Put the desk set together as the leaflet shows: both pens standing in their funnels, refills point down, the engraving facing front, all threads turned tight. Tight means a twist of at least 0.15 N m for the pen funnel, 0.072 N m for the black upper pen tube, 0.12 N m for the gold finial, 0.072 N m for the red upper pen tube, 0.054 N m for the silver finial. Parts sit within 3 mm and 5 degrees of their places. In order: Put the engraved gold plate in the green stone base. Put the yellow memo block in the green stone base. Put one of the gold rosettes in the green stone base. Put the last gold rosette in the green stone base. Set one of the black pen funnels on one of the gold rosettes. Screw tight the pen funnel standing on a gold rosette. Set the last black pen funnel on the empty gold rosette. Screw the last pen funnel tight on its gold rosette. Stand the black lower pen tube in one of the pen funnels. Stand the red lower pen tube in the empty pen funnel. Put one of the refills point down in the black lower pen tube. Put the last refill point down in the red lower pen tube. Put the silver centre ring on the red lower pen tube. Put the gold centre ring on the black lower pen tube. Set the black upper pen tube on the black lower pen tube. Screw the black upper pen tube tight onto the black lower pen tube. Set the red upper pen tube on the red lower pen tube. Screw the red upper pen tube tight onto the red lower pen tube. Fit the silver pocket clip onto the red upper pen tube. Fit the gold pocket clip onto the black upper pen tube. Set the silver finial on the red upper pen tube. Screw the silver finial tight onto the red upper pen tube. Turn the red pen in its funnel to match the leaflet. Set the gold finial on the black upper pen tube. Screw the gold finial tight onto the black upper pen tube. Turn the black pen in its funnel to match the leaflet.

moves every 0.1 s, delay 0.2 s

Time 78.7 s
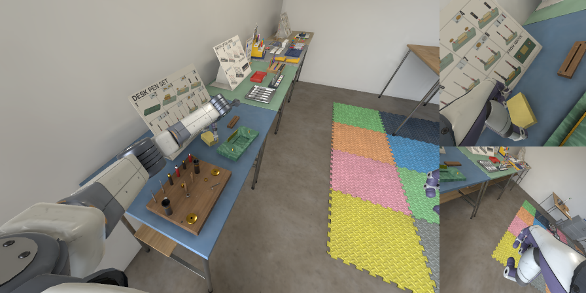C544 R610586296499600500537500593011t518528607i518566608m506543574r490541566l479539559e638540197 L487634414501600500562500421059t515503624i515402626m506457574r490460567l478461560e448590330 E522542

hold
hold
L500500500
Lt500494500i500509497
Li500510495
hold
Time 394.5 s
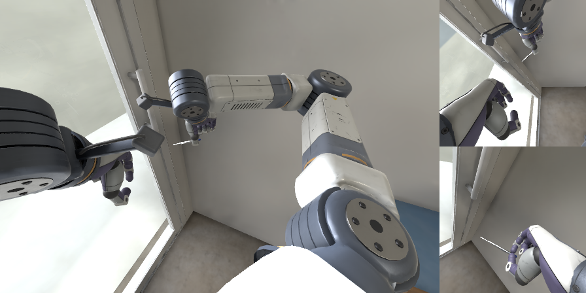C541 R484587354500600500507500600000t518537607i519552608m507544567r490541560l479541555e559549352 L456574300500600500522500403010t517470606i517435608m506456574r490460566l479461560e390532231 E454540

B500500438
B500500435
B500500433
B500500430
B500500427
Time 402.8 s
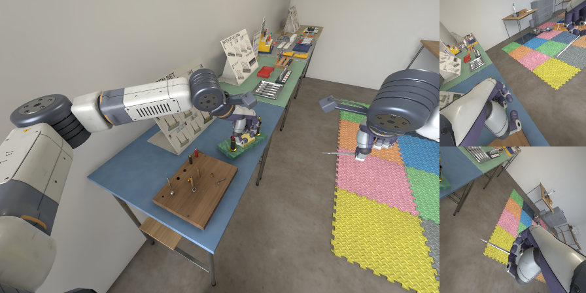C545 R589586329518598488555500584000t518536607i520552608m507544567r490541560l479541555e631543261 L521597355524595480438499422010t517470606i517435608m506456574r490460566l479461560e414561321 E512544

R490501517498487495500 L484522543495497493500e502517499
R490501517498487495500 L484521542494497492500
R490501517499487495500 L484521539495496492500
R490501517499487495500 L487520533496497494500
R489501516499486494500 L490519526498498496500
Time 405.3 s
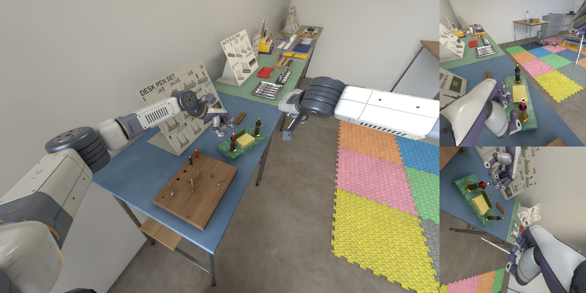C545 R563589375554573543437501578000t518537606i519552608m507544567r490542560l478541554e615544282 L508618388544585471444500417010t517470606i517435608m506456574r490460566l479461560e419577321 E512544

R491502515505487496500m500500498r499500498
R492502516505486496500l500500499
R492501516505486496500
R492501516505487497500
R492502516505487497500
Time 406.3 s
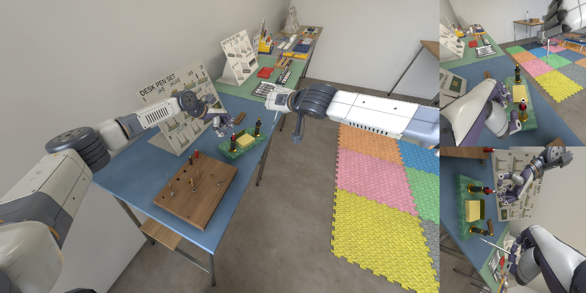C545 R553590393534557575408501540000t518536606i519552608m507544565r490542558l478541553e611547286 L508618388544585471444500417010t517470606i517435608m506456574r490460566l479461560e419577321 E512544

R492501513505488499500e483476508
R492501512505490499500
R495501512504491500500e464459511
R497499514505490500500e458463513
R495498515505488499500e467486513
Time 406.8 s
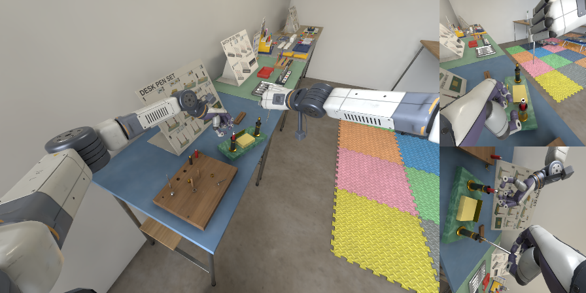C545 R548591402516548586401501517000t518536607i519552608m507544567r490542560l479541555e599532291 L508617388544585471444500417010t517470606i517435608m506456574r490460566l479461560e419576321 E512544

R493503514505488499500e479506512
R495503514504489499500e487515511
R496502513504490500500
R495502510504492500500
R496501507503494500500
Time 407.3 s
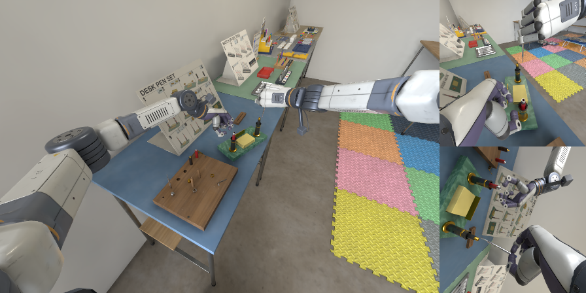C545 R545590409499540591400502498000t518536607i519552608m507544567r490542560l479541555e588531296 L508618388544585471444500417010t517470606i517435608m506456574r490460566l479461560e419577321 E512544

R497501505502496500500e498512504
R499501503501498500500
hold
hold
hold
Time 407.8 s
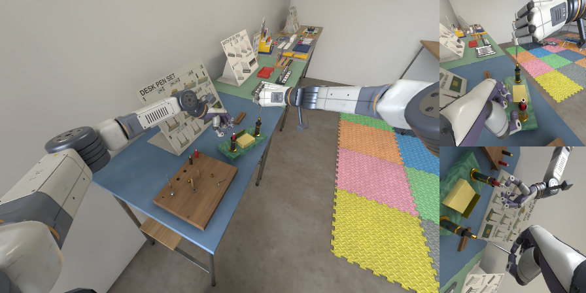C545 R543591412489536593401502488000t518536607i519552608m507544567r490542560l479541555e585538299 L508618388544585471444500417010t517470606i517435608m506456574r490460566l479461560e419577321 E512544

hold
hold
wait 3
R501499501
hold
R500500500
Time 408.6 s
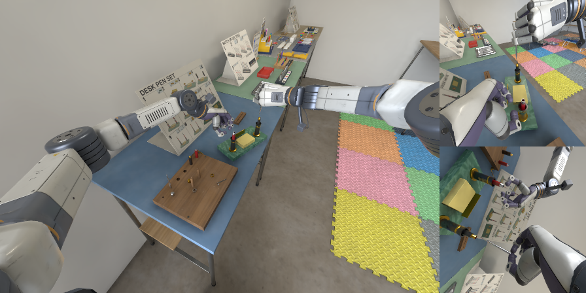C545 R543590413489536593401502488000t518536607i519552608m507544567r490542560l479541555e585538299 L508617388544585471444500417010t517470606i517435608m506456574r490460566l479461560e419577321 E512544

hold
hold
R500502500500500498500
R499503500500500496500
R498504500500500496500e500501501
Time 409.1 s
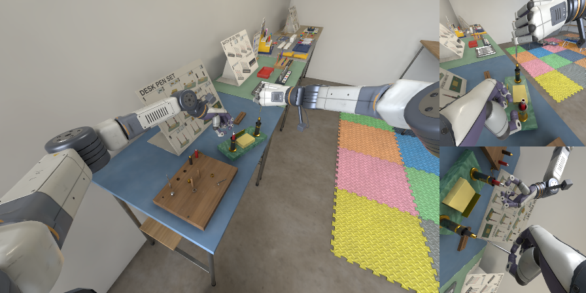C545 R543591413490536593401503488000t518536607i519552608m507544567r490542560l479541555e585538299 L508617388544585471444500417010t517470606i517435608m506456574r490460566l479461560e419577321 E512544

R499503500501500496500e503503501
R500502500
R500501500500500499500
hold
hold
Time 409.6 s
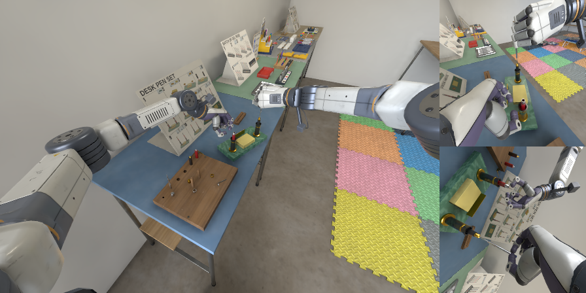C545 R543592413492536593401508488000t518536607i519552608m507544567r490542560l479541555e585538299 L508618388544585471444500417010t517470606i517435608m506456574r490460566l479461560e419577321 E512544

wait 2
R499501500500500499500
hold
R499502500499500499500e502503500
R500503500e504506500
R501504500
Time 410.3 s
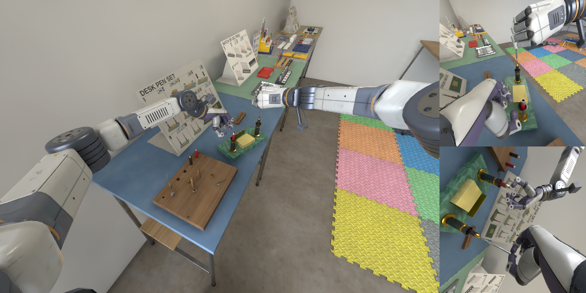C545 R542593413492536593401510488000t518536607i519552608m507544567r490542560l479541555e585539299 L508618388544585471444500417010t517470606i517435608m506456574r490460566l479461560e419577321 E512544

R500504500
R499505500
R499506500e503508501
R500504500
hold
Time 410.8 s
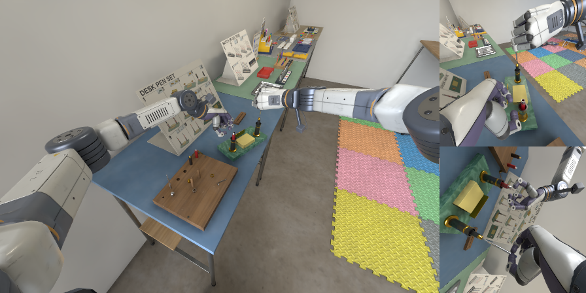C545 R542595413492537593401510488000t518536607i519552608m507544567r490542560l479541555e586541299 L508618388544585471444500417010t517470606i517435608m506456574r490460566l479461560e419577321 E512544

hold
hold
hold
R500503500 L496500496500504501500
R501507500499500500500 L492499491501509502500
R501510500e502509500 L487499487502512502500
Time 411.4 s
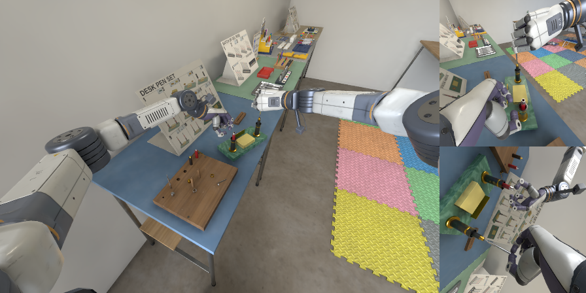C545 R542596413492537593401510488000t518536607i519552608m507544567r490542560l479541555e587543299 L508618387542585470442500418010t517470606i517435608m506456574r490460566l479461560e419577320 E512544

R500513500499500500500e503513500 L484499484503515502500
R501516500e503516501 L482499481503517503500
R501517500t500503498i500498499r500499501e503517501 L481498480503518504500
R500517500e502517501 L481498480504518503500
R500517500e503518499 L480498480504518502500
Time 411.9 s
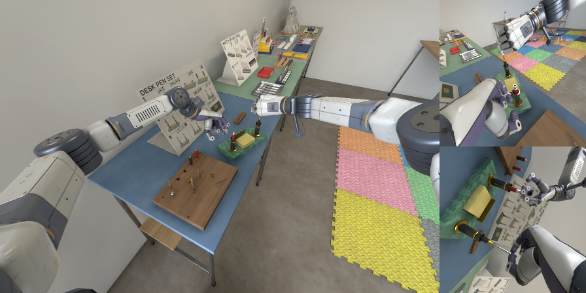C545 R543602413492538592401510488000t518536607i519552608m507544567r490542560l479541555e587547300 L500617379530589465424500435010t517470606i517435608m506456574r490460566l479461560e414577319 E512544

R500514500 L480499479504519502500
R500512500 L481499479504518503500
R499509500 L481499479504518502500
R500506500 L481499480504518502500
L480499479504519501500
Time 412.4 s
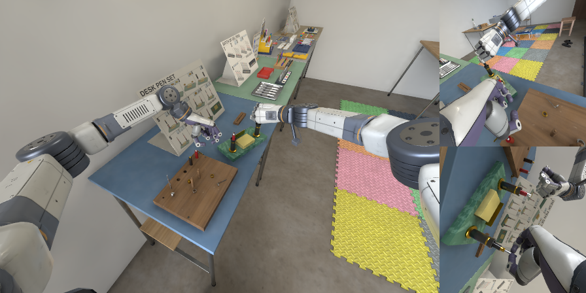C545 R543611413492539592401510488000t518537606i519552608m507544567r490541561l479541555e588557300 L487617367513593465406500467010t517470606i517435608m506456574r490460566l479461560e407577315 E512544

L480498478504519501500
L480499479504518501500e486495493
L481499479504518500500
L480499479504518500500
L480499478504518500500
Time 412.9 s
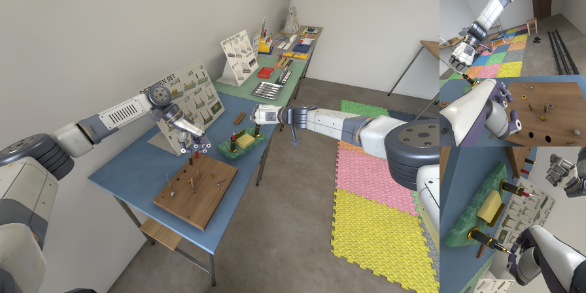C545 R543611413492538592401510488000t518537606i519552608m507544567r490541561l479541555e588557300 L476616355500596471400500501010t517470606i517435608m506456574r490460566l479461560e400574311 E512544

L480499478505518499500
L480499479505518499500
L479499479504518499500
L480499479503518499500
L483499482503515499500
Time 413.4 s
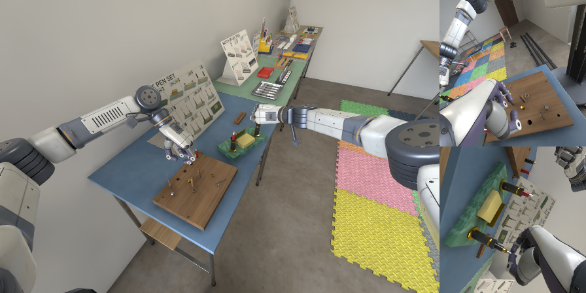C545 R543611413492538592401510488000t518537606i519552608m507544567r490541561l479541555e588557300 L465616344493598482406500534010t517470606i517435608m506456574r490460566l479461560e392574305 E512544

L486499485503512498500
L489500489502509499500
L492500492501507499500
hold
hold
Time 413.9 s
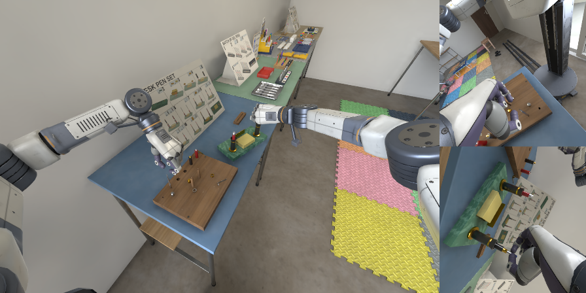C545 R543611413492538592401510488000t518537606i519552608m507544567r490541561l479541555e588557300 L458615337493599488416500554010t517470606i517435608m506456574r490460566l479461560e387573301 E512544

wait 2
Rt500502499
Rt500501500i500499500
Rt500499500i500501500
Rt500497500i500503500
Rt500494501i499506500
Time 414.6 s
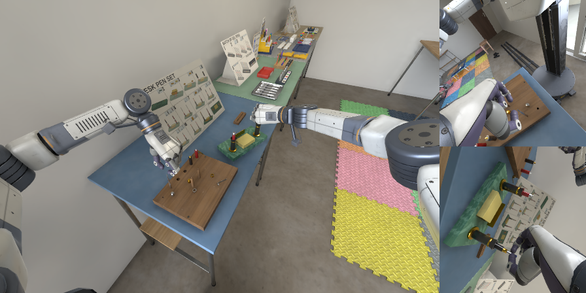C545 R543611413492538592401510488000t518536606i519552608m507544567r490541561l479541555e588557300 L458615336493599488416500554010t517470606i517435608m506456574r490460566l479461560e387573301 E512544

Rt500492502i499512500m500500502r500500502l500500502
Rt500495500r500499503
hold
Rm499500505r500500502l500500502
Rr500500502
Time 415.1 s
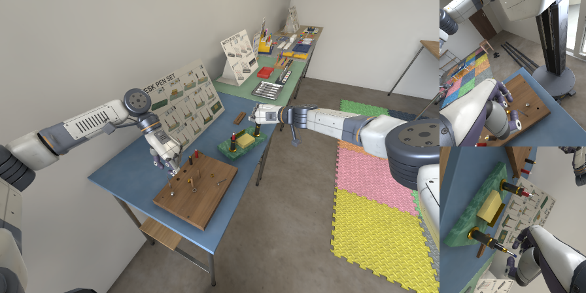C545 R543611413492538592401510488010t518529607i518565608m507544569r490540563l478541557e588557300 L458615336493599488416500554010t517470606i517435608m506456574r490460566l479461560e387573301 E512544

Rr500500502
Rl500499501
Rm500500501
hold
Rl501499501
L500501500
L500506500
L499512500e500500500
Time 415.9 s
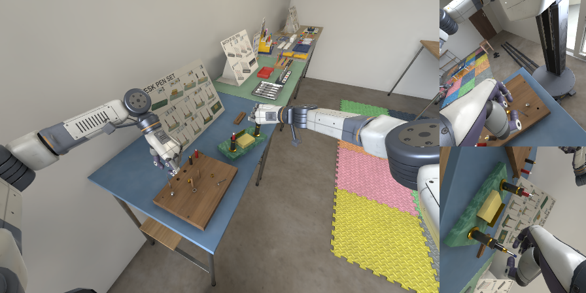C545 R543611413492538592401510488010t518529606i518565608m506544574r490540566l478539559e588557300 L458615336493599488416500554010t517470606i517435608m506456574r490460566l479461560e387573301 E512544

L499517500
L500520499
L501520499
L500518499500501501500
L500514500
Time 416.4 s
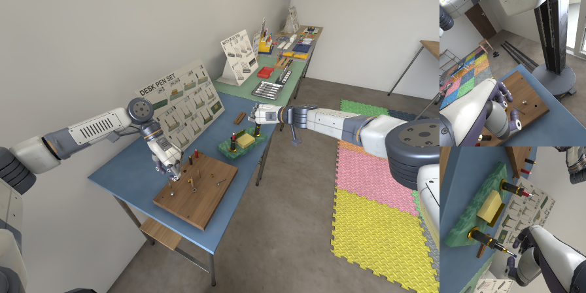C545 R543611413492538592401510488010t518529606i518565608m506544574r490540566l479539560e588557300 L458624336493599488416500554010t517470606i517435608m506456574r490460566l479461560e387575300 E512544

L500511500
L500506500
hold
hold
Lt501495501i501506500
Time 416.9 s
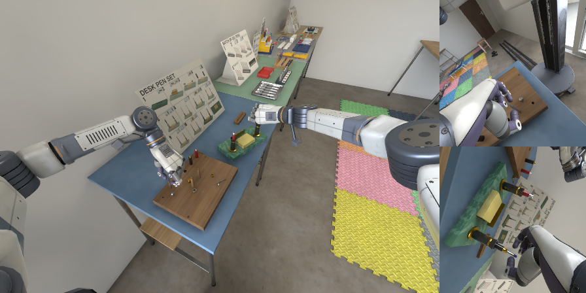C545 R543611413492538592401510488010t518529606i518565608m506544574r490540566l479539560e588557300 L458629336492599488416500555010t517470606i517435608m506456574r490460566l479461560e388577300 E512544

hold
Lt500496500
Lt500498500i501506500
Li501506500
Lt500499500
Lt500498500i500505499
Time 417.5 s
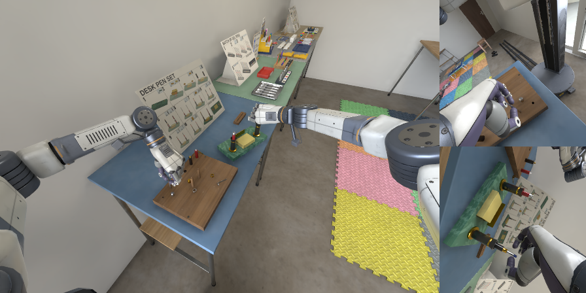C545 R543611413492538592401510488010t518529606i518565608m506544574r490540566l479539560e588557300 L458629336492599488416500555001t518465607i519443609m506456574r490460566l479461560e388577300 E512544

Lt500496499
Lt500500499i500502499
Lt500497497i501504497m500500498r500500498l500500498
Lm500500497r500500497l501500497
Lt501495498i501505498m500500497
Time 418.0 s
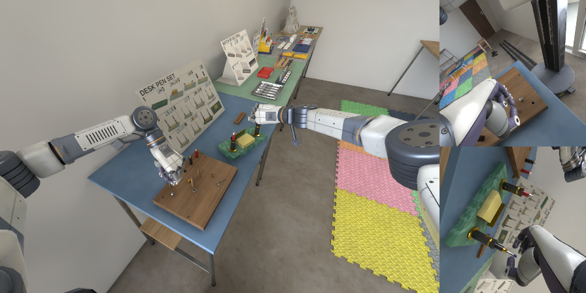C545 R543611413492538592401510488010t518529606i518565608m506544574r490540566l479539560e588557300 L458629336492599488416500555000t517465607i519447608m506456574r490460566l479461560e388577300 E512544

Lm500500497r500500497l501499497
Lt501496499i501504498m500500497r500500497
Lt500498499i500502498m500500497l500500498
Lm500500497r500499498l500500498
L500498500i500502499
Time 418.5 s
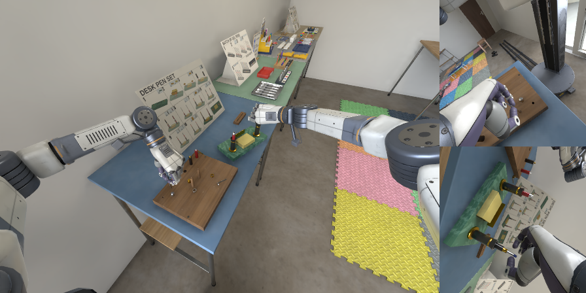C545 R543611413492538592401510488010t518529606i518565608m506544574r490540566l479539560e588557300 L458629336492599488416500555000t518464606i519448608m507456569r490460561l479460555e388577300 E512544

L500496500
L500494500
L500492500
L500491500m500500501l500500501
L500490500
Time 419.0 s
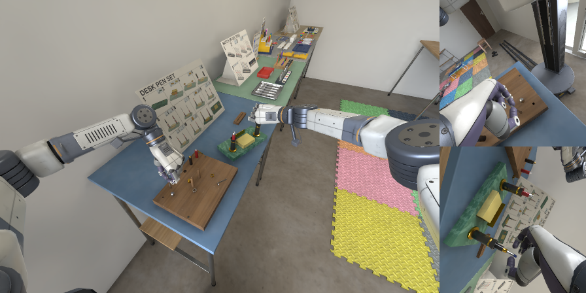C545 R543611413492538592401510488010t518529606i518565608m506544574r490540566l479539560e588557300 L458626336492599488416500555000t517465606i519447608m507456567r490459560l479460554e388576301 E512544

L500489500
L500489500
L500490500
L500491500
L500494500
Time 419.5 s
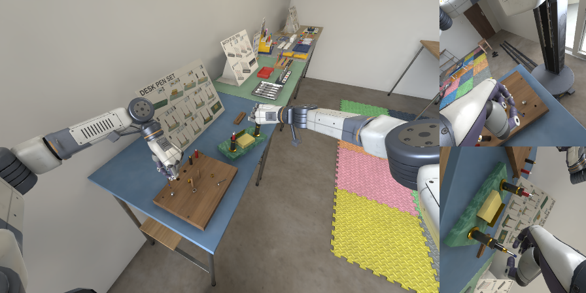C545 R543611413492538592401510488010t518529606i518565608m506544574r490540566l479539560e588557300 L458621336492599488416500555000t517464606i519447608m507456568r490459560l479460555e387575301 E512544

hold
hold
hold
R500494494
R501487487
R502480484
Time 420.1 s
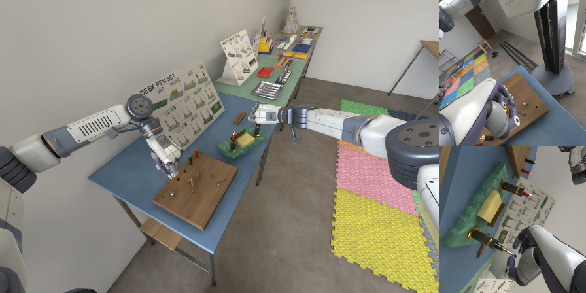C545 R543611413492538592401510488010t518529606i518565608m506544574r490540566l479539560e588557300 L458619336492599488416500555000t517464606i519447608m507456568r490459560l479460555e387574301 E512544

R502476483
R501475484
R501477486
R501481490
R501486493
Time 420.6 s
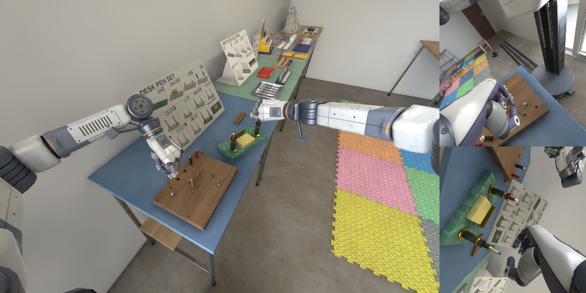C545 R543599404493538592401510488010t518529606i518565608m506544574r490540566l479539560e599544294 L458619336492599488416500555000t517464606i519447608m507456568r490459560l479460555e387574301 E512544

R500493496
hold
hold
R500500500
hold
R500501499499500501500
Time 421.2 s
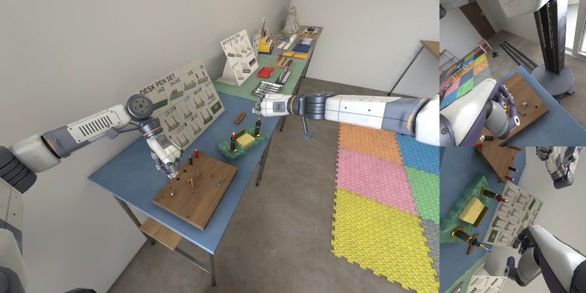C545 R544594401492538592401510488010t518529606i518565608m506544574r490540566l479539560e601541292 L458619336492599488416500555000t517464606i519447608m507456568r490459560l479460555e387574301 E512544

R499503497497501503500
R498505495495504504500e505505498
R496508491493506506500e507506497
R495510488491508509500e507503496
R493510485488510512500e508503495
R492510481486512513500e510504494
